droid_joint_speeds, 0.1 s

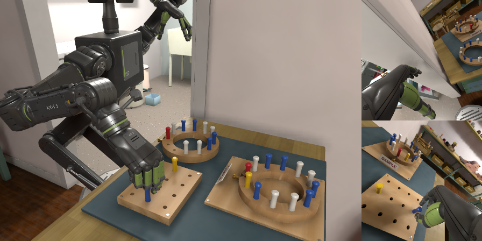R joints -21 78 41 90 74 -72 7, 412 -604 72, -1 0 -100, 97 -26 -1, 11, tips 15 28 125, 15 65 125, 6 44 74, -10 40 66, -22 39 60. L joints 140 19 -79 113 108 -98 97, 295 -5 309, 0 0 -100, -100 0 0, 96, tips 15 12 123, 21 -106 124, 4 -106 125, -13 -107 122, -28 -104 102. Torso joints 279. Camera 600 -1012 441, -24 87 -43, 96 26 0

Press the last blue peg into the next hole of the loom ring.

[0.00, -0.01, -0.02, 0.00, -0.01, 0.03, 0.00, 0.89, 0.000, 0.000, 0.000, 0.000, 0.000, 0.000, 0.000, 0.000, 0.000, 0.000, 0.000, 0.000, 0.000, 0.000, 0.000, 0.00, 0.00, 0.00, 0.00, 0.00, 0.00, 0.00, 0.00, 0.000, 0.000, 0.000, 0.000, 0.000, 0.000, 0.000, 0.000, 0.000, 0.000, 0.000, 0.000, 0.000, 0.000, 0.000, 0.000]
